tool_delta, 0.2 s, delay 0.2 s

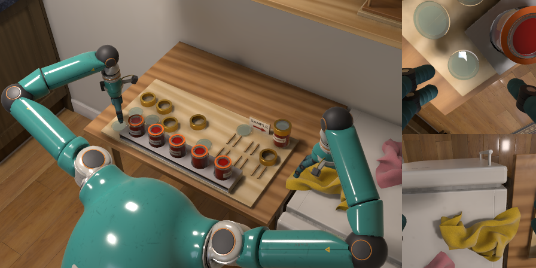R 283 1147 879, 0 100 1, -83 -1 56, 126, tips 0 -75 146, 12 74 147, -12 74 147. L -335 1274 1315, 0 100 2, 24 2 -97, 73, tips 0 49 146, 12 -42 147, -12 -40 147. Base. Camera 1383, -3 73 68, 100 4 0

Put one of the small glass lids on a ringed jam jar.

R500500500i500500500m500500500 L489493530500500519488t500494500i500504500m500502500 B500500500
